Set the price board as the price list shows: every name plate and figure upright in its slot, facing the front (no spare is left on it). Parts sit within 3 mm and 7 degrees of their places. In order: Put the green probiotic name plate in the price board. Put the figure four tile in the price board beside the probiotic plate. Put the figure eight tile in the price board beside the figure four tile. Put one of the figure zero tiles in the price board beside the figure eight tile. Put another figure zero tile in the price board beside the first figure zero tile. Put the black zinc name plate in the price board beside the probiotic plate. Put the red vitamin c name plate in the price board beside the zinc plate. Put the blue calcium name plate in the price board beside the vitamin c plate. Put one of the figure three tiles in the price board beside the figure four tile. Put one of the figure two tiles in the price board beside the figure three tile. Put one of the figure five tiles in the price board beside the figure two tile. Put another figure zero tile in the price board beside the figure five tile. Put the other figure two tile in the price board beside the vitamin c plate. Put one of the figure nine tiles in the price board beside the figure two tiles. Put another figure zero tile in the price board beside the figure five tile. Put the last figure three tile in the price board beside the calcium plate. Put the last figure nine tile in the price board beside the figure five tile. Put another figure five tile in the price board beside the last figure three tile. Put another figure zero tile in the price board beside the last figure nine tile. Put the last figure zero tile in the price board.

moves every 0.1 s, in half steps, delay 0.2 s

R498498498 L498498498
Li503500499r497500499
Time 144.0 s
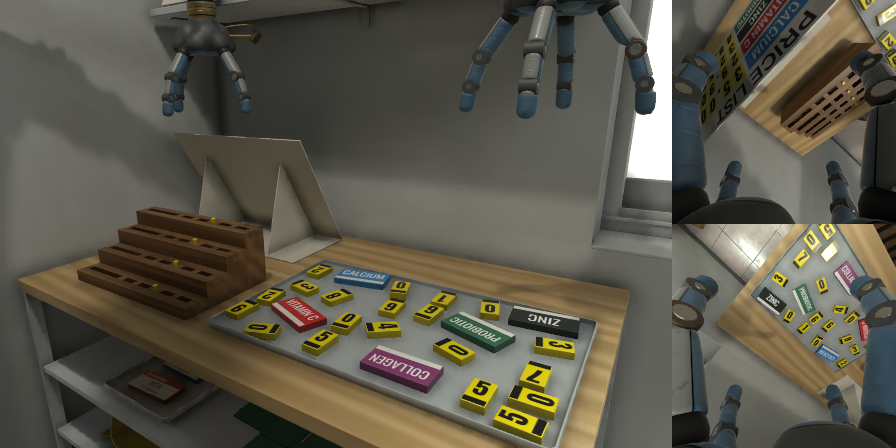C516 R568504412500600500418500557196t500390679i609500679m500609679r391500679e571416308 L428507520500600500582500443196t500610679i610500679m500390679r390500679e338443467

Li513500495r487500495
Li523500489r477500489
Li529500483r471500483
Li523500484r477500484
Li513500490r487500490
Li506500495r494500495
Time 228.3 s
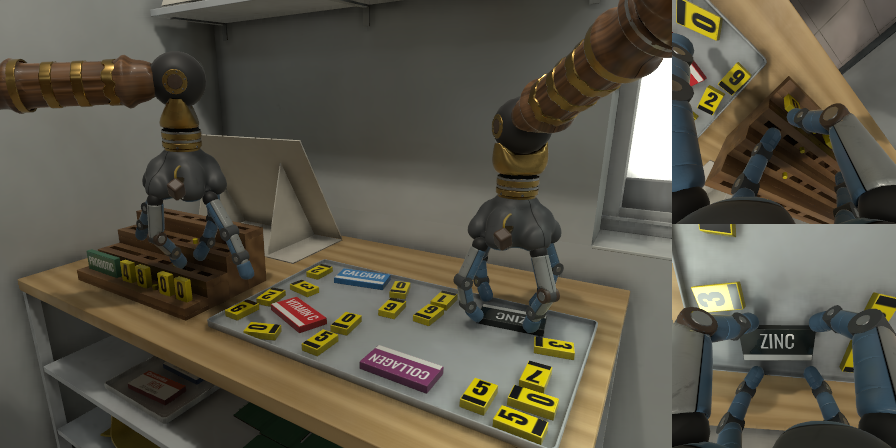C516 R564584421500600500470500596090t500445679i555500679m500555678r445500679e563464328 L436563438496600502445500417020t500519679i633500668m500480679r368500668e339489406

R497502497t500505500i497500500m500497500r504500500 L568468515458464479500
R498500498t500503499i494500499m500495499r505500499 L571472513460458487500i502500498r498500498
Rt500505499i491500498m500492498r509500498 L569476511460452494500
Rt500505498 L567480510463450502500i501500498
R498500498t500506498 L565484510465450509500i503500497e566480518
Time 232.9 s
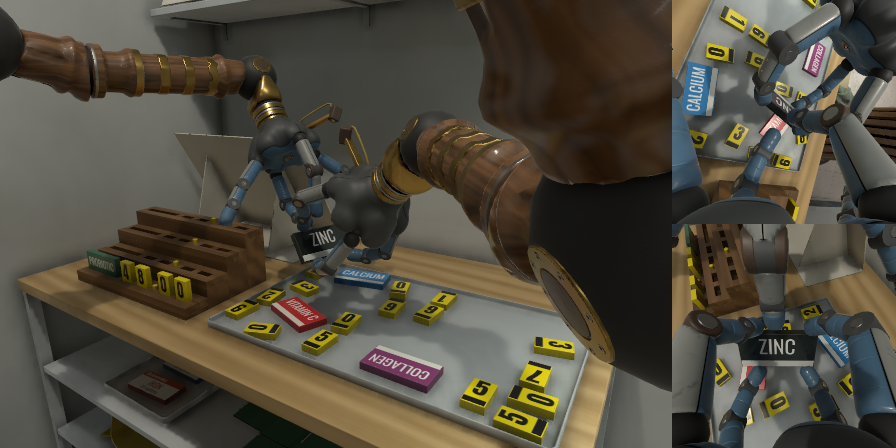C516 R494558436454562564583556506075t500453678i547500678m499547678r452500678e527509286 L487551442536579449546438436019t500519679i646500657m500481679r354500657e381481412

L503514486
L500508490t500497500m500502500
L499504494t500495500m500504500
Rt500504499i496502499m503496499r505496499 L499502496t500495500m500505500
Rt500501500i499501500m501499500r502499500 L498498498t500495500m500505500
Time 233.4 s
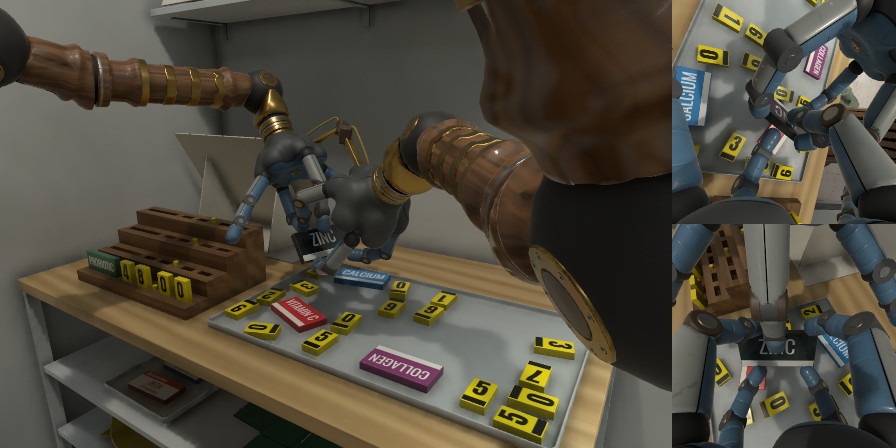C516 R494558436454562564583556506075t500453678i547500678m499547678r452500678e527509286 L489555440536578449545438436017t500518679i646500657m500481679r354500657e383482411

R497496497t500499500i501500500m500501500r499500500 Lt500499500m500505500
Rt500499500i501500500m500501500r499500500 Lt500499499m500501499
Rt500498500i502500500m500502500r498499500 Lt500496497i497500502m500506496r502500502
Rt500498500i502500500m501502500r498499500 Lt500492496i493500506m500509495r507500506
R498496498t500498500 Li492500506
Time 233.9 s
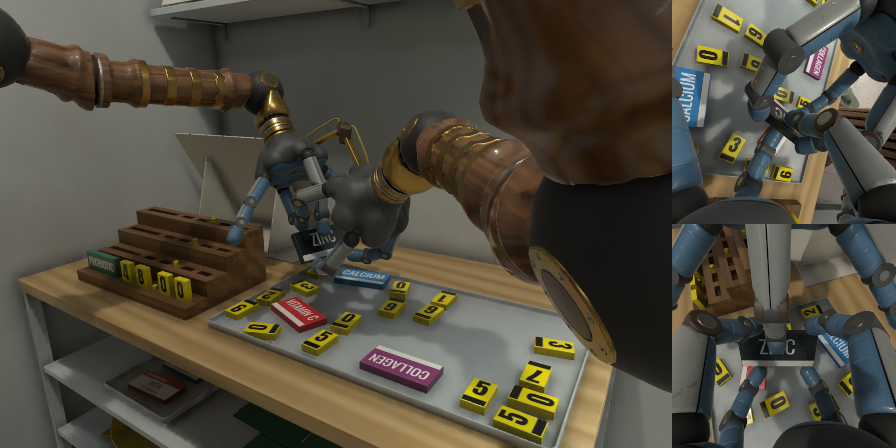C516 R494558436454562564583556506078t500451679i548499678m498549678r451501679e527509286 L489555439536579449545438436010t500515679i646500657m500485679r354500657e383482411

R504488489t500497500i503500500r498500500 L495500503t500494497i492500506r508500506
R512480480t500498500m500501500 L488502508i492500506m500509495r508500506
R513480478t500497500i504500500m500503500r497500500 L470494518502502498500i492500505r508500506
R508482481i503501500m501504500 L447486530507504497500i492500505r508500505
R503486476498500500500t500498500r498500500 L417482533518512494500i492500505m500508495r508500505e433522496
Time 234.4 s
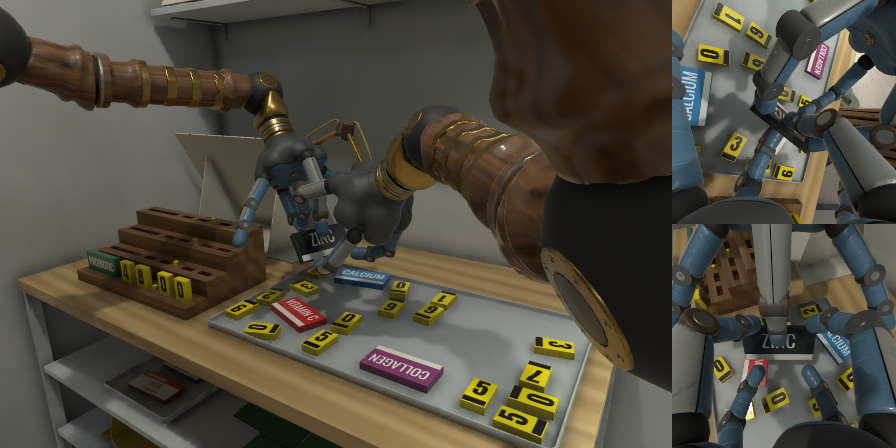C516 R496555433454562564583556506084t500448679i552499679m499551678r448500679e528509283 L488556441536579450545438436008t500513679i635500666m500486679r365500666e381482411

R496490469493500496500 L395480533531522488500i492500505r508500505
R479508475482502488500r499500500 L385480531539528488500i492500504r508500505
R459528489469502481500 L384482528541530488500i492500504r509500505
R455536501464502478500e492506574 L395488525537528491500i493500504r506500503
R464532505466502476500e491504582 L409492524529526496500
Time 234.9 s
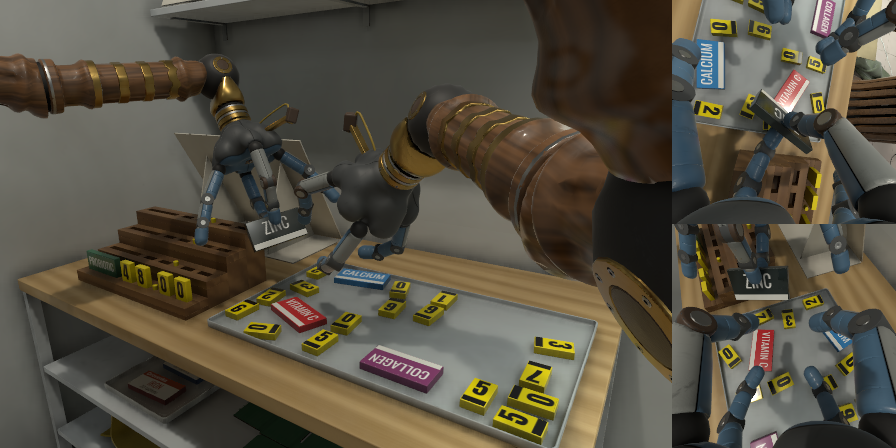C516 R495555427459570558586551500090t500445679i554500679m500554678r446500679e530508283 L463551451536587465527455415008t500513679i622500673m500486678r377500674e355492406

R471530504466502476500e500494588 L418494519527524498500i496500502r503500501e438504485
R472526504468502477500e507486593 L421494518527522500500e438504483
R474524505468500477500 L423494516527522500500e443506480
R477524503470500477500 L423494516527522500500e445506478
R475526503470500477500 L416496519528524502500e442502475
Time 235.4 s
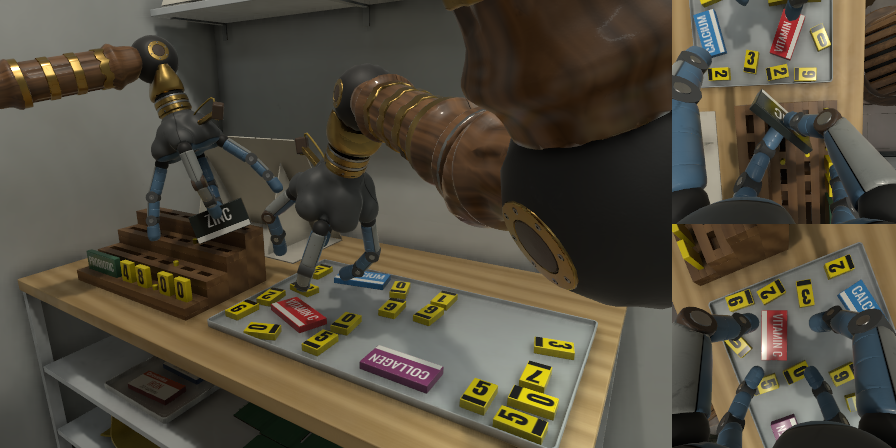C516 R487565427476592532594530485090t500445679i554500679m500554678r445500679e530506306 L438550458534593484504481402008t500513679i615500677m500486678r384500677e336496398

R477528503469500475500 L408496521530528504500e437500470
R478528506472500478500 L398498525534530505500e432500465
R483528504477500483500 L390500528538532506500e425498457
R487524501484500488500 L385504529539534510500e422494455
R492518498 L385508531540536513500e426490456
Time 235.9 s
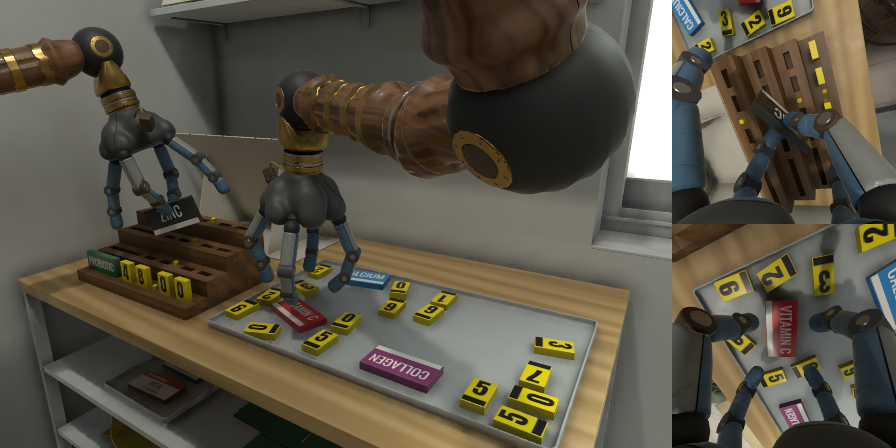C516 R482573428495600507598506480090t500445679i554500679m500554678r445500679e528501327 L416549464531595502482508402008t500513679i615500677m500486678r384500677e321497389

R499512496 L396522535536532514500e435488460
L410540538530526513500e453488470
L440552534518518510500
L480554526
R500500500 L505540515502500500500
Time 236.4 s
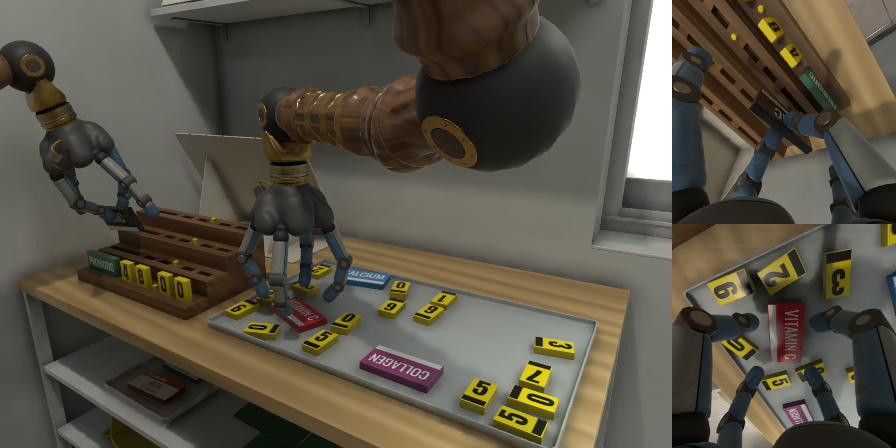C516 R480578428500600500598500480090t500445679i554500679m500554678r445500679e525499334 L384556476525593527449537422008t500513679i615500677m500486678r384500677e301495375

L507516504
hold
hold
R501498496 L503498497
hold
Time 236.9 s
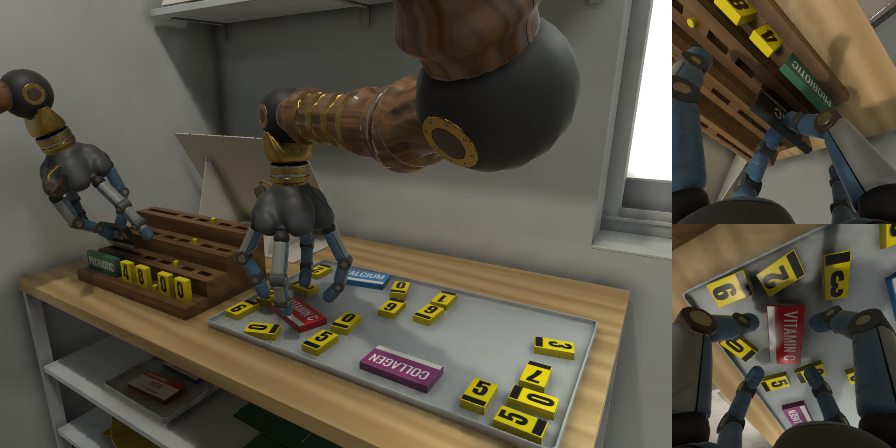C516 R480578428500600500598500480090t500445679i554500679m500554678r445500679e525499334 L384563479525592529448538423008t500513679i615500677m500486678r384500677e302496376

hold
R504500499 L504498499
L507498497
R505498497
hold
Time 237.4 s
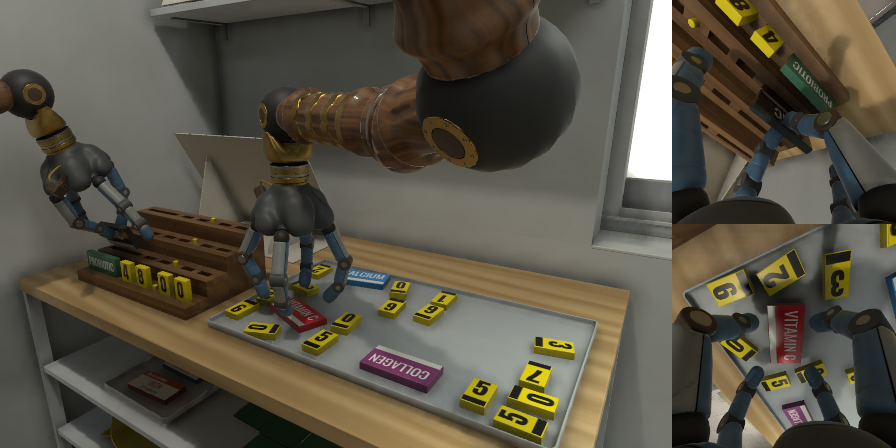C516 R480578428500600500598500480090t500445679i554500679m500554678r445500679e525499334 L384564479525593529448538423008t500513679i615500677m500486678r384500677e303496376

hold
hold
R500512500500502500500 L501506496497500503500
R500524500 L499512494
R500530500 L499510496498500502500
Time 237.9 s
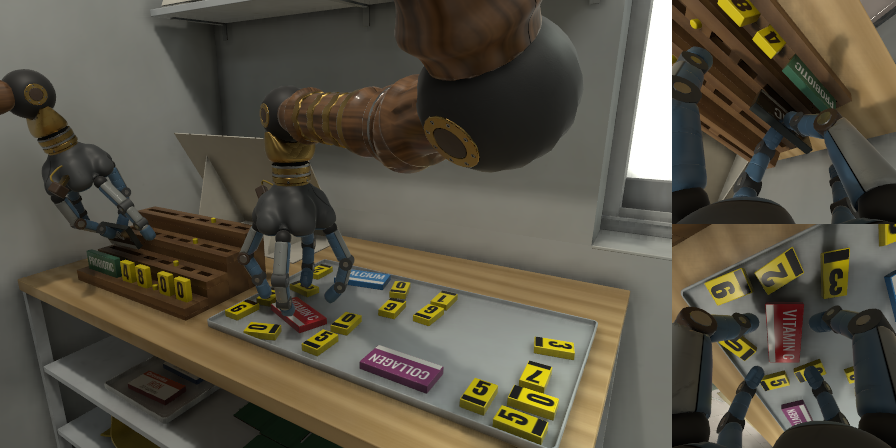C516 R480579428500600500598500480090t500445679i554500679m500554678r445500679e525499334 L385564479524593528448537423008t500513679i615500677m500486678r384500677e303496377

R500526498 L498504498
R501522496 L496500499502500502500
R501514496t500503500i498500500m500498500r503500500 L498500500
R503508497t500508500i492500500m500493500r509500500 L502500498503498505500
R502504498t500511500i489500500m500489500r511500500 L505502497505496507500
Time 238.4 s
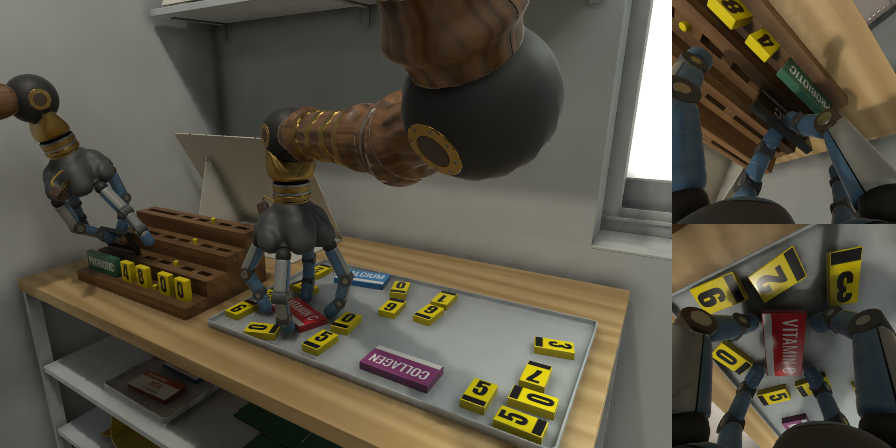C516 R480586428500600500598500479089t500446679i554500679m500554678r446500679e522501334 L384566479523593527447535423008t500513679i615500677m500486678r384500677e304496377

Rt500503499i495500499m500496500r505500499 L506500493
Rt500505498i492499498m500493498r508500498 L504498493502500502500
Rr508500497 L500498498497500503500
Rm499494498 L502498500493500505500
L505498505486500509500
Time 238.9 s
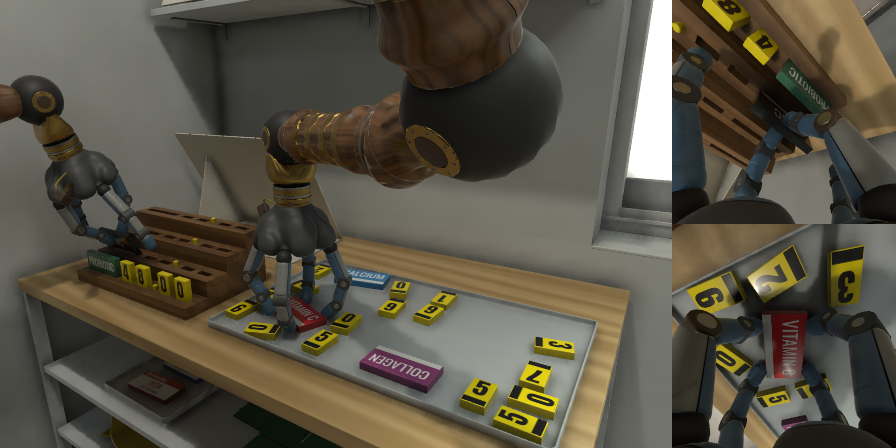C516 R480586429500600500598500479076t500453678i548500678m501548678r453500678e522501334 L384567478518594529447534422008t500513679i615500677m500486678r384500677e305497377

R501500496 L509500508479500514500
R501494496 L512502511476500517500
R501486496 L514504513476500517500t500495497m501505497r501500500e547456586
R502474498e510490508 L512506511478500516500t500499499m500502499r501500500
R502466498e512488509 L509508508483500513500t500501500m500499500r499500500
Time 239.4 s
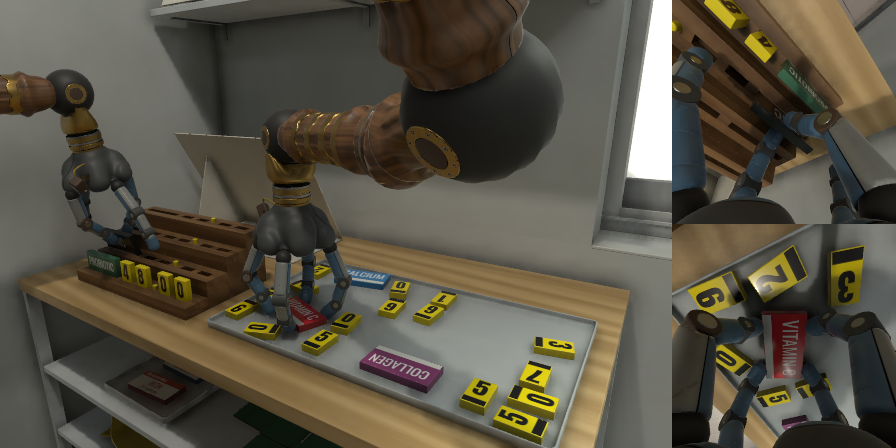C516 R480585428500600500598500479075t500453678i548501678m501547678r453499678e522501334 L386568481507599510444512418008t500513679i615500677m500486678r384500677e313489395

R501476496i493498498r506502499 L503502503491500506500t500502500r499500500
R499490496 Lt500501500m500497501
hold
hold
Lm499496501
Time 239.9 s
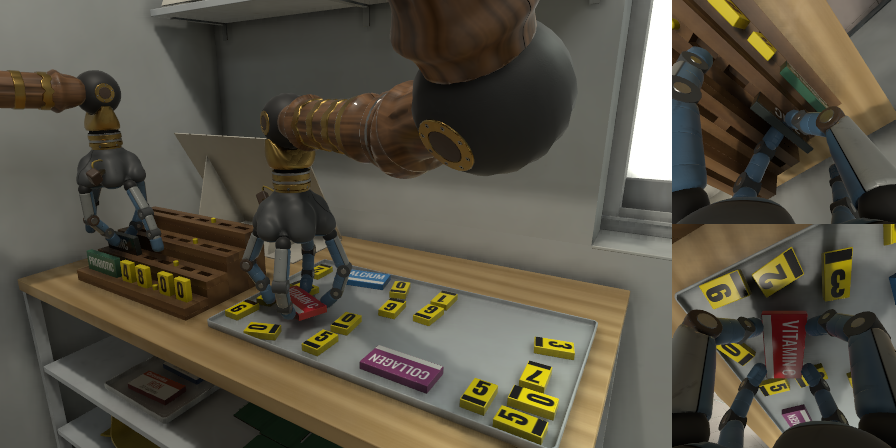C516 R480580428500600500598500479075t500453678i548500678m501548678r453499678e524500334 L387569482501600502444502417010t500516679i615500677m501487677r383500677e318485402

hold
Lt500502500m499493502
R502490498500498500500 Lt500509499i513500494m499485502r488500494
R504482499500492500500 Lt500509499i520500489m499483503r483500490
R504480499502480500500 Lt500506500i523500486m499481504r483500490
R506482499502468500500 L502500498i516500489m499481506r484500489
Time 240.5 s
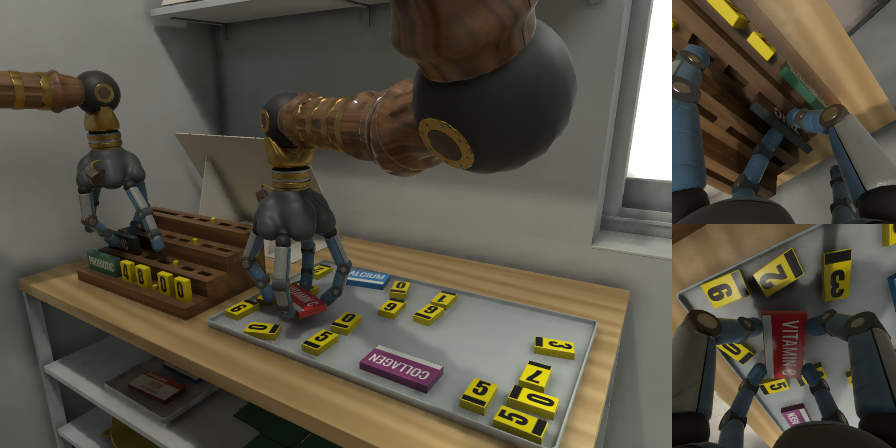C516 R481578428500600500598500482075t500453678i548500678m501548678r453499678e525499334 L387569482501600502444502417020t500523678i626500672m500484674r374500672e318485402

R508480502502456502500e528476512 Li512500491m499481507r487500490
R510478502503446503500e536470512 Li507500494m499480508r491500492
R512478501507440504500i493497498m497494498r506503498e540470504 Lm499480508r495500495
R512478501509436504500e542470497 L504498501m499478509
R514478501511436504500e541472490 L508474500m499477510r498500499
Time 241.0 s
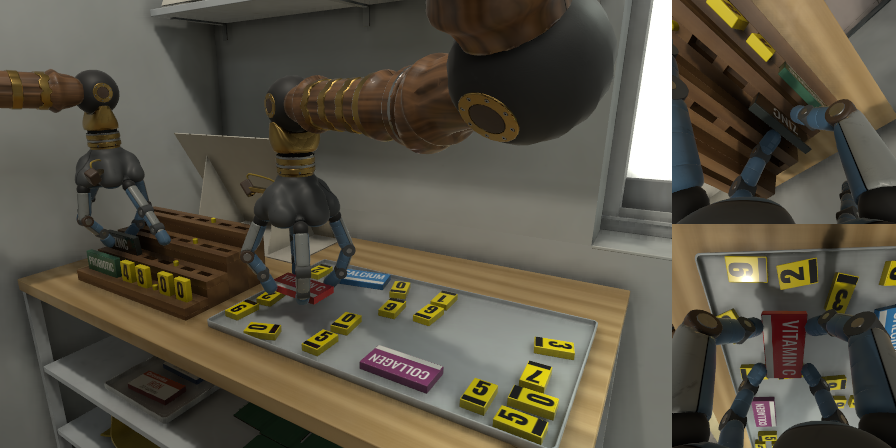C516 R482573429498600504596501526075t500453678i548500678m501547678r453499678e533493335 L386569481501600502444502417025t500525679i645500659m500480674r356500659e318485402

R516478501515436505500e542472484 L517450496498500500500t500497500i501500499m500485507
R516478499520438504500e545474473 L551442482485498493500t500495500m501501502
R517476497525440505500e545478463 L584444469473494484500m501513497
R519478498531444507500e546484446 L602454462467488481500m501512497
R520478500537448508500e543488433 L607464459467482481500m500505498
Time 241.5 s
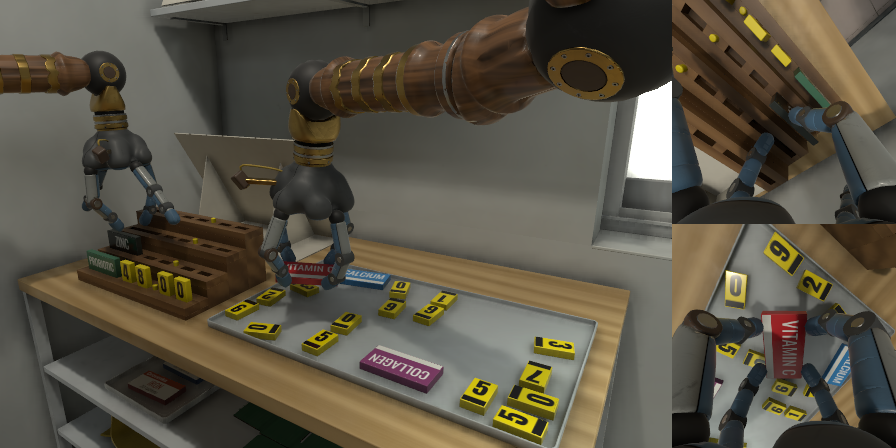C516 R486567430489598517564494576075t500453678i548500678m500547678r453499678e546486328 L397558478507599492445497416030t500521679i646500657m500471681r354500657e322482406

R520478500545454512500e538496416 L609472458468478485500t500496498i497500502m500507496r502500501
R520480500550460515500e530502406 L609476460468474489500t500499500i500500501m500503500r500500499
R518484500550470517500e518508406 L609480460469470493500t500498499m500503499r500500499
R516486501549480519500e510508416 L609484460470466496500t500497498i496500503m500505497r504500504
R514488501541488517500 L607490459471464500500t500502501i501500499m500501501r499500499
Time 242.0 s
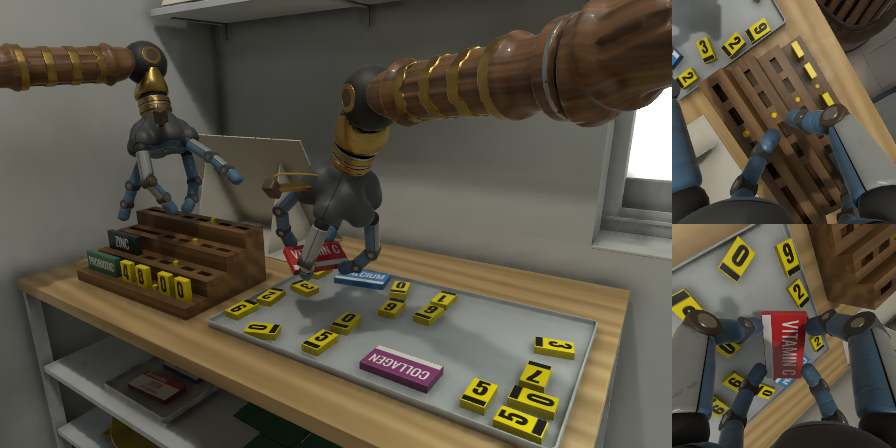C516 R490562432467582547531463587075t500453678i548500678m500547678r453499678e555485305 L428550467524591467464476410019t500518678i645500658m500480678r355500658e341482413

R512490503534494515500 L605492459472462506500r499500499
R507492506522498513500i493496498 L603492459473458511500m500498502e576496508
R505492505510500508500 L603494459473456513500t500501500e570492507
R502494502503500503500 L599496460474454517500
L597498459475454521500
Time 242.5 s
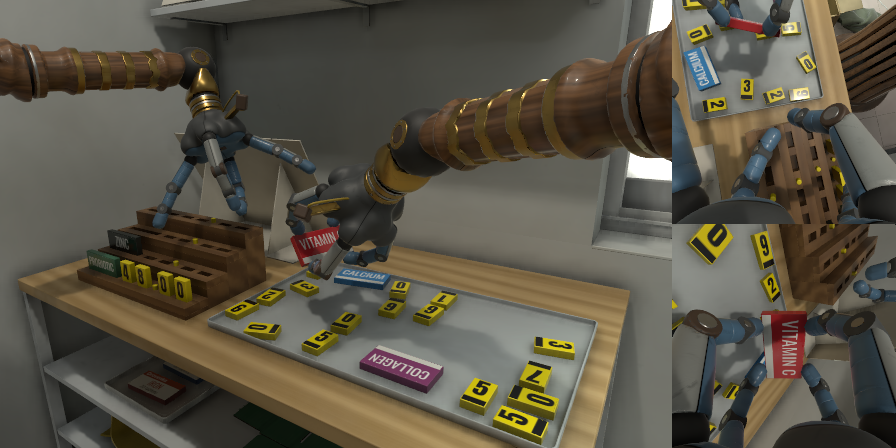C516 R493559434455563563532445577075t500453678i548500678m500547678r453499678e557485294 L455548457532583455498453412020t500520679i645500658m500481679r355500658e357483414

L593500456477452524500
R497498497 L589502458479454522500
L571506464487470514500
L549506474495488505500e541488499
L523502487
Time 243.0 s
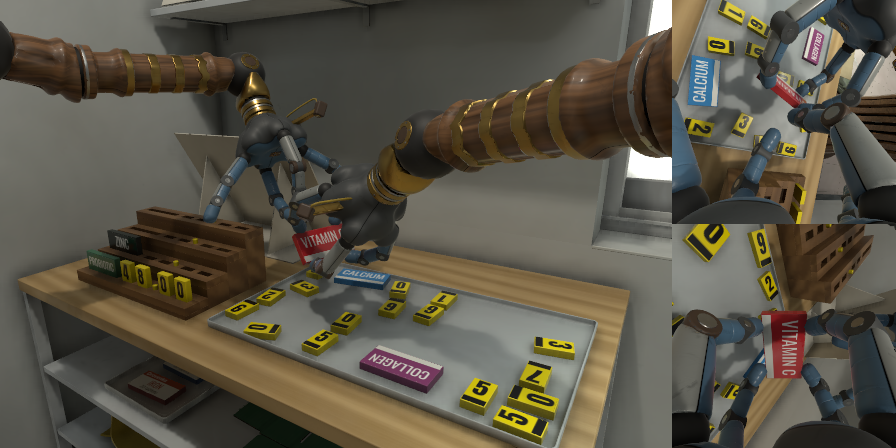C516 R493559434455562564532445577075t500453678i548500678m500547678r453499678e557485294 L483549445535579450545439435020t500520679i646500657m500480679r354500657e379481413

hold
L496498499
hold
hold
hold
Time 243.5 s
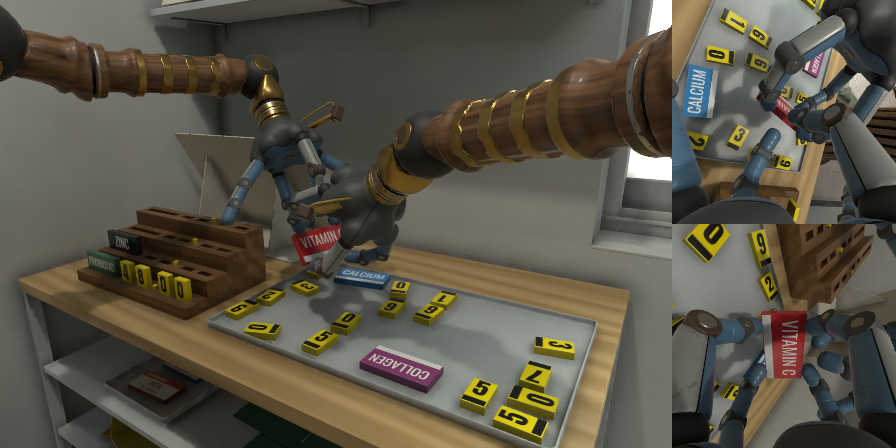C516 R493559434455562564532445577075t500453678i548500678m500547678r453499678e557485294 L487549443536579450546439436020t500520679i646500657m500480679r354500657e381481413

L494498499
R494498499 L492498498
L492498498
R494496499
hold
hold
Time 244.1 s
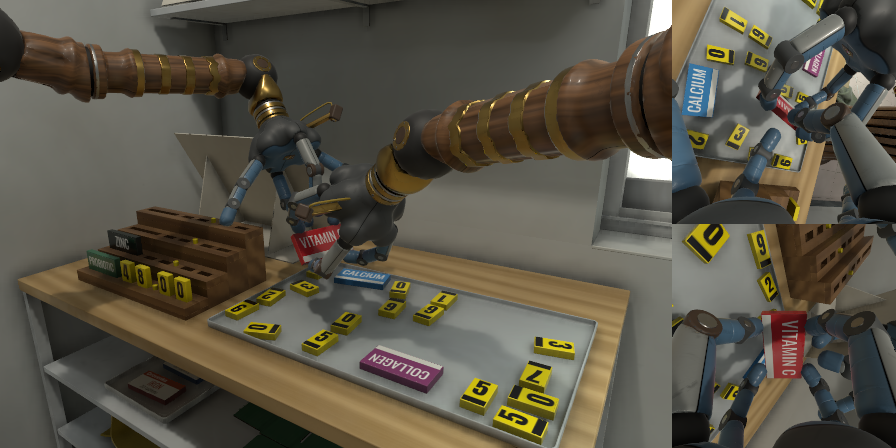C516 R493559434455562564532445577075t500453678i548500678m500547678r453499678e557485294 L486549443536579450546439436020t500520679i646500657m500480679r354500657e380481413

L500510490
L503520484
L506524483
L507520485500500498500
L504514489
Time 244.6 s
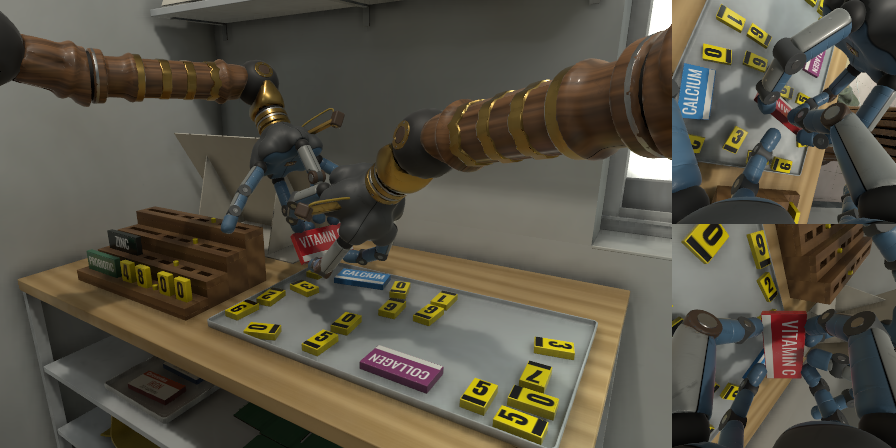C516 R493558434455562564532445577075t500453678i548500678m500547678r453499678e557485294 L487553441536579450546439436020t500520679i646500657m500480679r354500657e381482411

L502508492t500498500m500502500
L499504494t500495500m500504500
Rt500503499i495497498m498496499r504503499 L499500494m500505500
Rt500501500i498499500m499499500r501501500 Lt500495500m500505500
R498496498t500499500i501500500m500501500r499500500 L497496497t500501500m500505500
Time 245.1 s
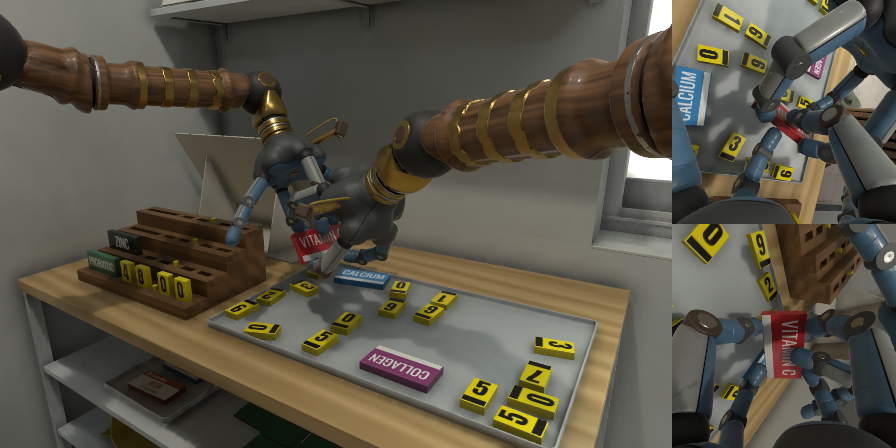C516 R493558434455562564532445577076t500452678i548500678m500547678r453499678e557485294 L489556439536579450545438436013t500516679i646500657m500483679r354500657e382484410

Rt500499500i501500500m500501500r499500500 Lm500505500
Rt500498500i502500500m500502500r498501500 Lt500497498m500503498
Rt500498500i502499500m499502500r498501500 L498498498t500493497i497500503m500506495r503500503
R498496498m500502500r498501500 Lt500491497i493500506m500508495r507500506
R504488489t500498500i502500500m500503500r497500500 L495500503t500494497i492500506m500508495r508500506
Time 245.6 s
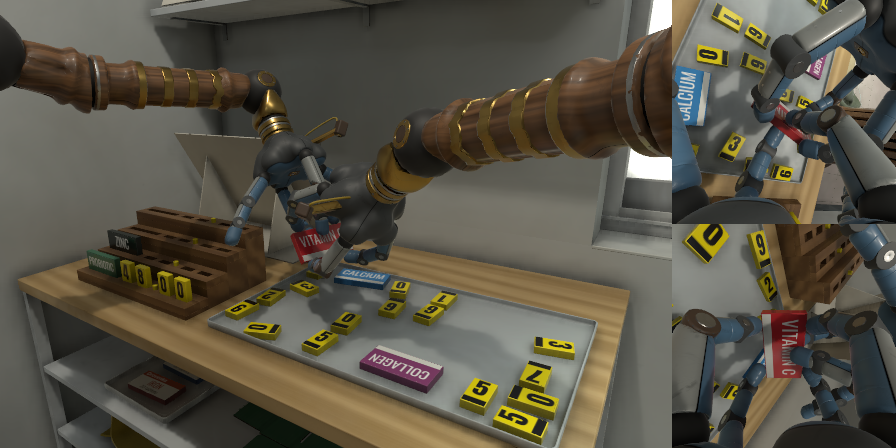C516 R493558434455562564532445577080t500450679i550500678m501550678r451499679e557485294 L489555439536579450545438436009t500515678i645500658m500487679r355500658e382484410

R508480479t500497500i503500500r497500500 L488502508i492500506m500509495r508500506
R510480480t500497500i503500500m500503500r496500500 L471494520i492500506r508500506
R508482483 L448484532505504497500i492500505r508500505
R514480484498502502500t500499500i502500500m499502500 L421476543520514492500i492500505r508500505e434504513
R519478488492506500500t500499500 L399472544535524489500i492500505r508500505e403514506
